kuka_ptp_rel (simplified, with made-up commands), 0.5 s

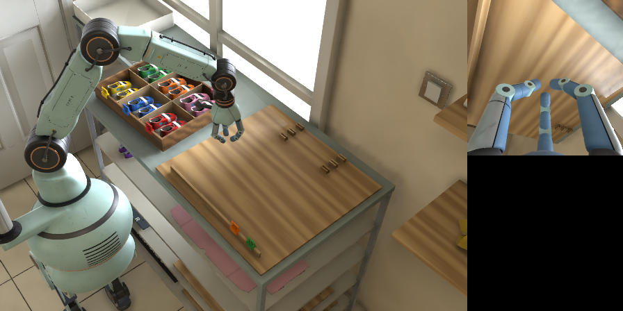R joints 121 33 91 14 60 -40, -283 -482 947, 1 -6 -100, 4 -100 6, 18, tips 0 -17 146, 15 8 146, -15 8 146. Torso joints 165. Base. Camera -1265 309 2144, 54 -45 -71, -63 -77 1

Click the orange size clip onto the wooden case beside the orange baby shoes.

PTP_REL {A1 14.14, A2 4.94, A3 -4.38, A4 -2.64, A5 2.99, A6 -11.92}
GRIP(17.8)
